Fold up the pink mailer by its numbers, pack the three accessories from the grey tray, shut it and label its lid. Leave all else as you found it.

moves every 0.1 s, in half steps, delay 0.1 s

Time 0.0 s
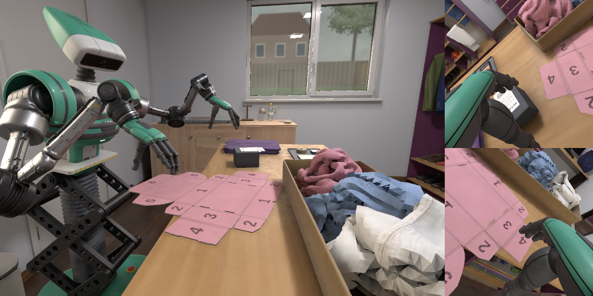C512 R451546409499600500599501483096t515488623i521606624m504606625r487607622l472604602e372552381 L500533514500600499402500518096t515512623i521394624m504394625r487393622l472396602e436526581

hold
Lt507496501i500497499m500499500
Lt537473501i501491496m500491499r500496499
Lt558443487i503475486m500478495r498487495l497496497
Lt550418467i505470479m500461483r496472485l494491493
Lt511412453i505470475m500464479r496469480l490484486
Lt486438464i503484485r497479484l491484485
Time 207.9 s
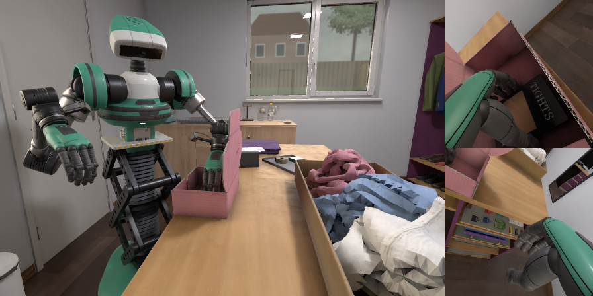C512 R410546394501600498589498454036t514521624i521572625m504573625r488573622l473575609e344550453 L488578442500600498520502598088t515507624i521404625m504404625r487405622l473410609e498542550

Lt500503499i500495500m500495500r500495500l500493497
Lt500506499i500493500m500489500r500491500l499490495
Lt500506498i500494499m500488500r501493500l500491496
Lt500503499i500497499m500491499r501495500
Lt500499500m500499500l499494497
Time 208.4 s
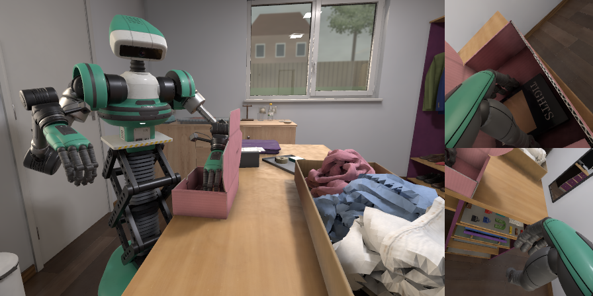C512 R410546394501600498589498454036t514521624i521572625m504573625r488573622l473575609e344550453 L488578442499600498520502598096t515512623i521397625m504396625r487397622l473403606e498542550

Lt500498501m500503500
hold
hold
L500492500
L499480502
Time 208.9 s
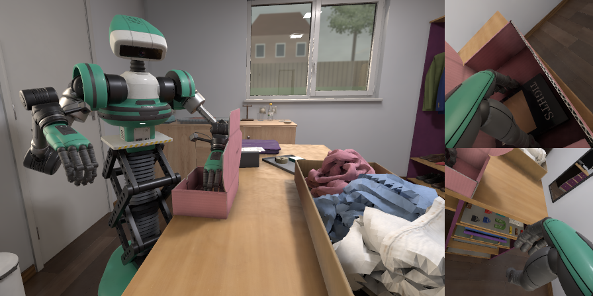C512 R410546394501600498589498454036t514521624i521572625m504573625r488573622l473575609e344550453 L488578442499600498520502598096t515512623i521398626m504394625r488394622l472395602e498542550

L499458502
L498436504
L496416503
L493408505
L490402520501498498500
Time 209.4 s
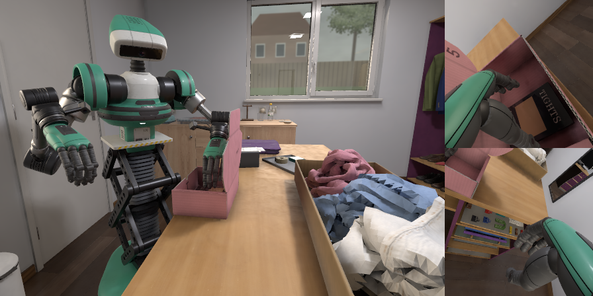C512 R410546394501600498589498454036t514521624i521572625m504573625r488573622l473575609e344550453 L488567443500600498520503598096t515512623i521398626m504394625r488394622l472395602e501539548

L487402538501496498500
L485402555502494501500
L484402566502492501500
L481402571500492500500
L481402571500492500500
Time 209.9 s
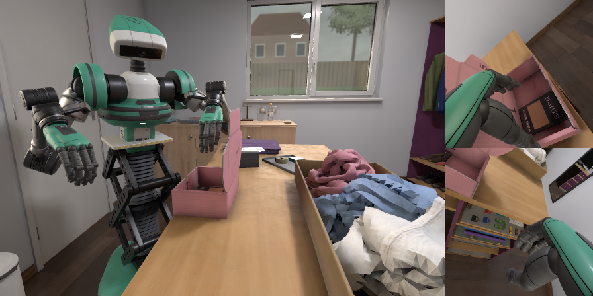C512 R410546394501600498589498454036t514521624i521572625m504573625r488573622l473575609e344550453 L485541452500600498516502599096t515512623i521398626m504394625r488394622l472395602e507532549

L481402571502492501500
L483402572502492501500e531446505
L483402572502492501500e545414523
L486406571502492501500e546396537
L502426571502492501500e530424547
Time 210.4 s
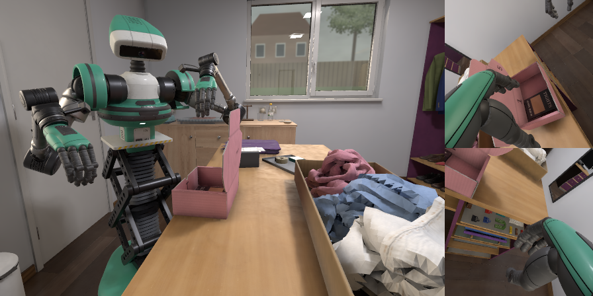C512 R410547394501600498589498454036t514521624i521572625m504573625r488573622l473575609e344551453 L480514471500600497509503600096t515512623i521398626m504394625r488394622l472395602e515519553

L524456566502492501500e511474548
L557498560502490501500e498510573
L582532555502490501500
L596548554502492501500
L596550554502492501500
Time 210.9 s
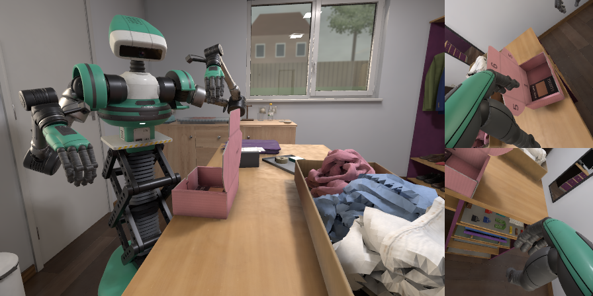C512 R410547394501600498589498454036t514521624i521572625m504573625r488573622l473575609e344551453 L490504490501600498499502600096t515512623i521398626m504394625r488394622l472395602e518512573

L594550553502490501500e460508608
L595548551500490500500e456524576
L597550552501490498500e457544548
L597552552503490499500
L599552553502490501500
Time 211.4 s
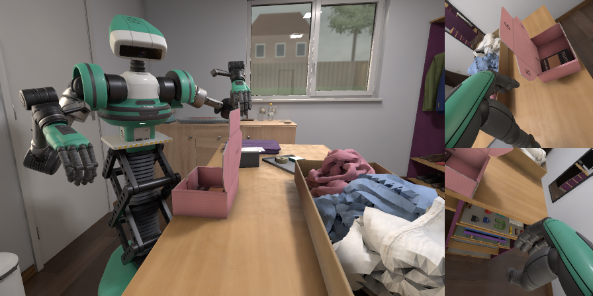C512 R410546394501600498589498454036t514521624i521572625m504573625r488573622l473575609e344551453 L517518505500600498490502599096t515512623i521398626m504394625r488394622l472395602e507518598

L599550553500490500500
L597552552501490498500
L597552552501490498500
L597552552502490501500
L597552552502490501500
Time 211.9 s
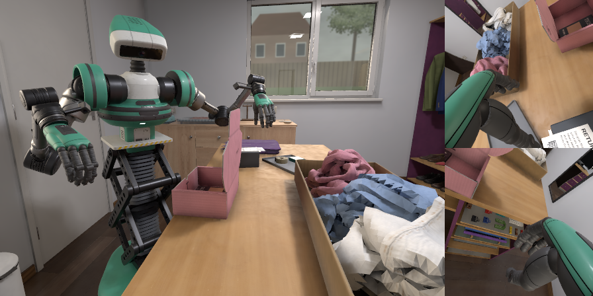C512 R410546394501600498589498454036t514521624i521572625m504573625r488573622l473575609e344551453 L544532520501600498481502598096t515512623i521398626m504394625r488394622l472395602e499528601

L599552553501490498500
L600550551501490498500
L598550550500490500500
L598552550500490500500
L595552551500490500500
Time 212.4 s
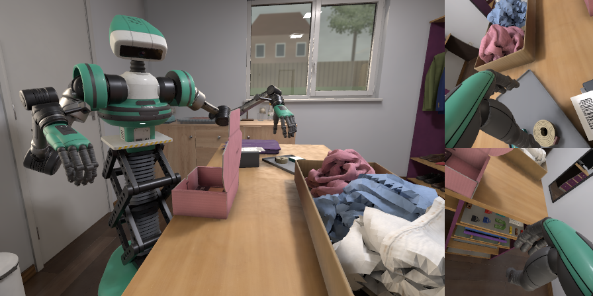C512 R410546394501600498589498454036t514521624i521572625m504573625r488573622l473575609e344551453 L570546534500600499472501596096t515512623i521398626m504394625r488394622l472395602e501527600

L592548549501490498500
L573538537501492498500
L551526524501494498500
L524514510
L506504501
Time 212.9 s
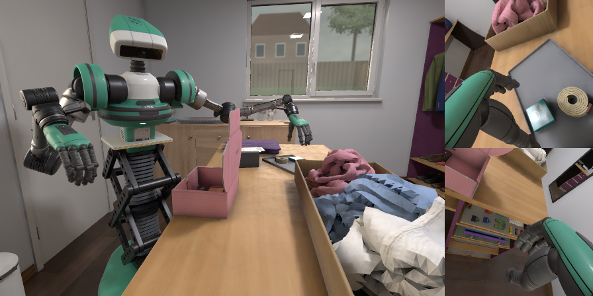C512 R410546394501600498589498454036t514521624i521572625m504573625r488573622l473575609e344551453 L592557546500600499465501594096t515512623i521398626m504394625r488394622l472395602e508522594

hold
hold
hold
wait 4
L499510497t500495501i500503500m500506500r500505500l500504502
L496524494497500501500t500490501i500508500m500512500r500511500l500508504
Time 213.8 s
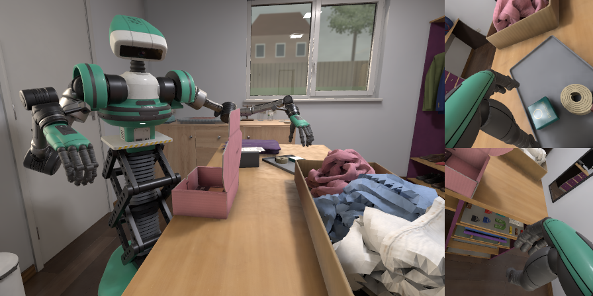C512 R410546394501600498589498454036t514521624i521572625m504573625r488573622l473575609e344551453 L592558546501600500464501593096t515512623i521398626m504394625r488394622l472395602e508522593

L491540491t500492501m500511500r500511500l500508504
L489548490t500494500m500506500r500504500
L493546492t500497500m500502500r500503500
L496540495t500494501m500502500l500501501
L498534499t500499500m500501500r500501500
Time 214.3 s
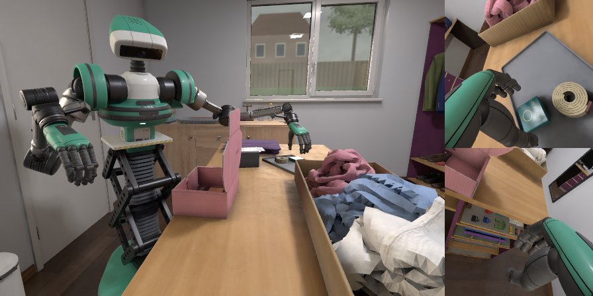C512 R410546394501600498589498454036t514521624i521572625m504573625r488573622l473575609e344551453 L591568544500600498464502593080t515501624i521407626m504406625r488404622l472404607e506527592

L500528500r500501500
L500524500
L500522500
L500518500
L500512500
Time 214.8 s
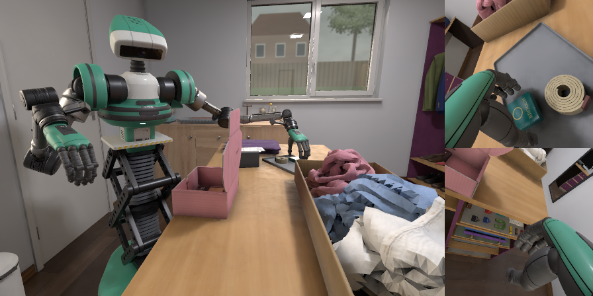C512 R410546394501600498589498454036t514521624i521572625m504573625r488573622l473575609e344551453 L590576544500600498464502593079t515500624i521406626m504407625r488406622l472406607e505529591

hold
hold
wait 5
L499502502
L499504502
hold
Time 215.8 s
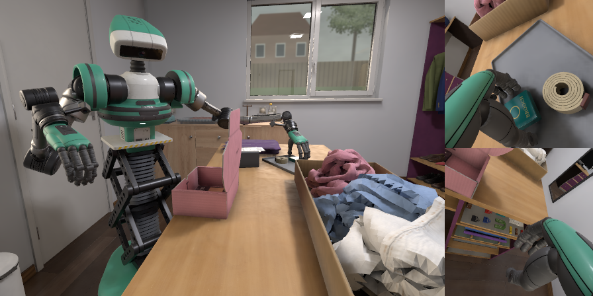C512 R410546394501600498589498454036t514521624i521572625m504573625r488573622l473575609e344551453 L590578544500600499465502593079t515500624i521406626m504407625r488406622l472406607e505530590

hold
hold
L500502500
L500506500
hold
Lt499499500
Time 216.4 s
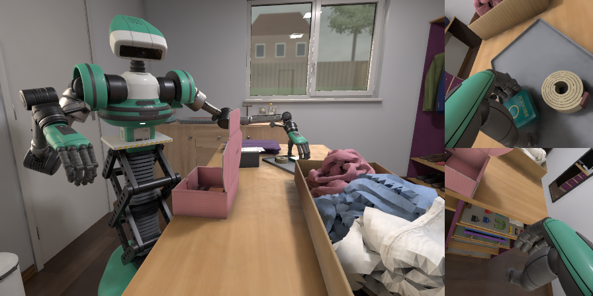C512 R410546394501600498589498454036t514521624i521572625m504573625r488573622l473575609e344551453 L590579544500600498464502593079t516500624i521406626m504407625r488406622l472406607e505530590

hold
hold
L500500500
L500498500
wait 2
Lt500497500i500502500m500503500r500502500l500503501
Lt500495500i500504500m500505500r500504500l500505502
Lt500495500i500504500m500505500r500504500l500505501
Lt500495500i500504500m500505500r500504500l500504500
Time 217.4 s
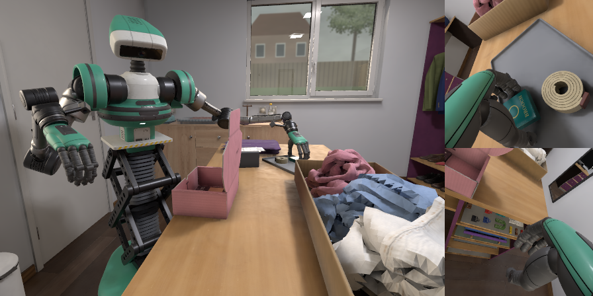C512 R410546394501600498589498454036t514521624i521572625m504573625r488573622l473575609e344551453 L590579544500600499464502593074t515497624i521408626m504409625r488408622l473410609e505530590

Lt500495500i500504500m500505500r500504500l500503500
Lt500495500i500504500m500505500r500504500l500505500
Lt500495500i500504500m500505500r500505500l500505500
Lt500495500i500504500m500505500r500505500
Lt500495500i500505500m500505500r500505500l500504500
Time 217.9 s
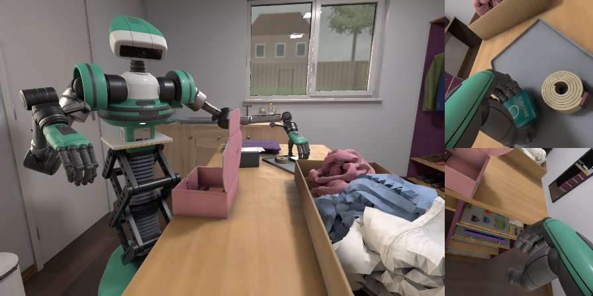C512 R410546394501600498589498454036t514521624i521572625m504573625r488573622l473575609e344551453 L590579544500600499464501593062t515492624i521414626m504416625r488414622l473417609e505530590

Lt500496500i500504500m500505500r500505500l500505500
Lt500496500i500505500m500505500r500505500
Lt500501500i500505500m500499500r500505500l500504500
Li500505500r500505500l500505500
Lt500496500i500501500m500501500r500501500l500501500
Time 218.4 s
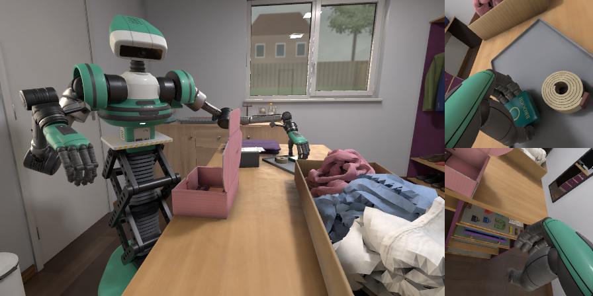C512 R410546394501600498589498454036t514521624i521572625m504573625r488573622l473575609e344551453 L590579544500600499465501593053t515489624i521421626m504421625r488422622l473424609e505530590

Lt501488499i500502499m500504499r500501500
Lt501481498i500505499m500506499r500501499
Lt501482498i500508499
Lt500483498i500509499m500506499r500503499l500501500
Li500510499r500502500
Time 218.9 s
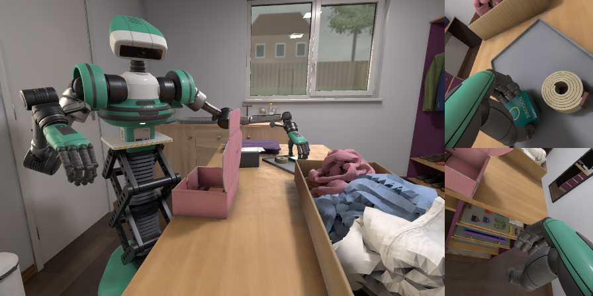C512 R410546394501600498589498454036t514521624i521572625m504573625r488573622l473575609e344551453 L590579544500600499464501593050t516487624i521421625m504422625r488423622l473425609e505530590

Li500509499
Lt500483498
L500498500
L500490500
L500476500
L497452501
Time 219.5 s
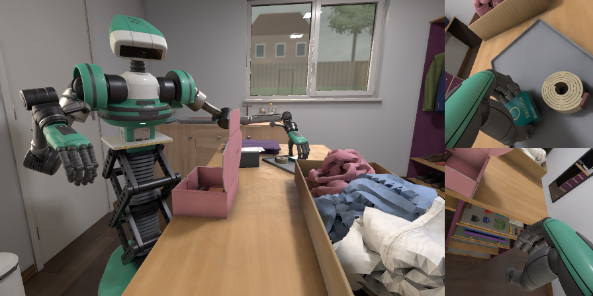C512 R410546394501600498589498454036t514521624i521572625m504573625r488573622l473575609e344551453 L590578544500600499465501593050t515487624i521422625m504422625r488423622l473426609e505530590

L494432499
L477422488500502500500
L455422475500504500500
L432426461500506500500
L413434451500508500500
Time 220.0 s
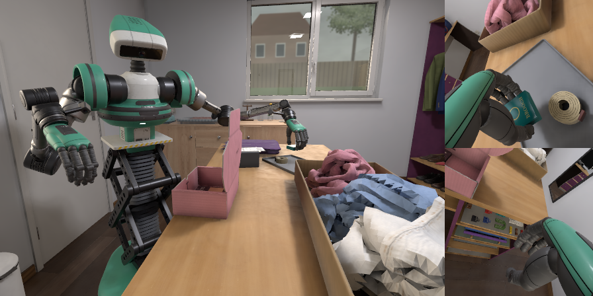C512 R410546394501600498589498454036t514521624i521572625m504573625r488573622l473575609e344551453 L585560541501600498466502594050t515487624i521422625m504422625r488423622l473426609e504527596

L404438446499510502500
L402440445499510502500
L403440444501510503500
L405440445501508503500e499492506
L404438446500508500500t499483498e504488505
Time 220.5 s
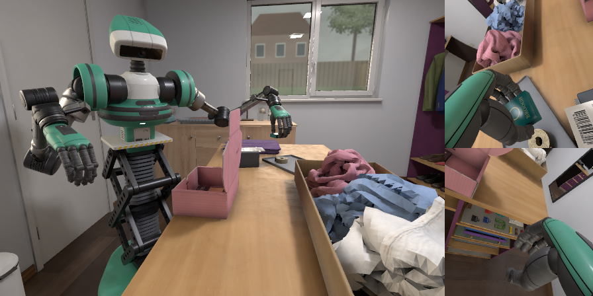C512 R410546394501600498589498454036t514521624i521572625m504573625r488573622l473575609e344551453 L560543527501600498474502596050t515487624i521422625m504422625r488423622l473426609e499528601

L404438446500510500500
L402440445499510502500
L405438445499508502500
L405440445499508502500
L405446440499510502500
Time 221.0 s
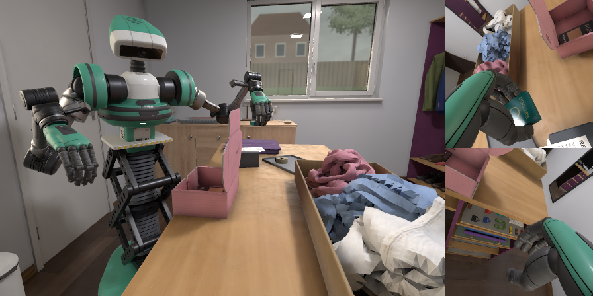C512 R410546394501600498589498454036t514521624i521572625m504573625r488573622l473575609e344551453 L534526512501600499481502598050t515487624i521422625m504422625r488423622l473426609e503523601

L407460432499510502500e540448471
L410474425499510502500e540470444
L412484417497512501500e537502411
L411488411497512501500
L409490411499512502500
